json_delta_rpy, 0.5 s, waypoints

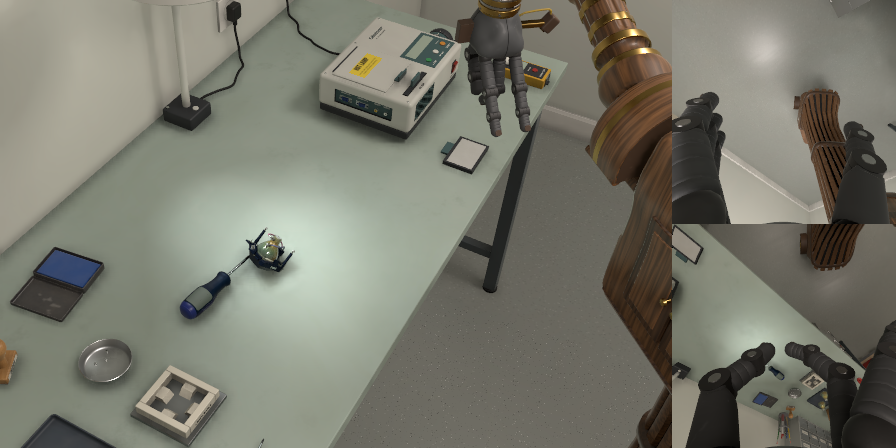R 279 -390 446, 0 0 -100, 0 100 0, 9, tips 0 -19 144, 23 101 131, 0 8 144, -23 101 131. L 435 370 328, 0 0 -100, 0 -100 0, 126, tips 0 76 145, 23 -74 147, 0 -74 147, -23 -74 147. Camera 821 561 1214, -22 -67 -70, -96 28 3

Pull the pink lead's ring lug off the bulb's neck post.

{"right": {"position": {"x": 0.4, "y": -0.7, "z": -0.8}, "rotation": {"roll": -0.1, "pitch": 0.1, "yaw": 0.0}, "grip": 0.15, "thumb": {"thumb_x": 0.0, "thumb_y": -0.3, "thumb_z": 0.7}, "index": {"index_x": 0.0, "index_y": -1.2, "index_z": 0.7}, "middle": {"middle_x": 0.0, "middle_y": 8.6, "middle_z": 2.2}, "ring": {"ring_x": 0.0, "ring_y": -1.2, "ring_z": 0.7}}, "left": {"position": {"x": 0.6, "y": -0.2, "z": -0.7}, "rotation": {"roll": 0.1, "pitch": 0.0, "yaw": 0.0}}}
